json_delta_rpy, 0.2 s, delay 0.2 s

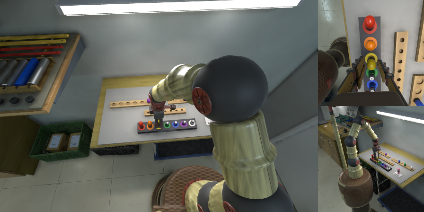R 436 210 92, 0 -1 -100, 99 12 0, 38. Camera 46 196 861, 55 2 -83, 3 -100 0

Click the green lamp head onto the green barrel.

{"arm": {"position": {"x": 2.6, "y": -2.8, "z": 28.6}}}
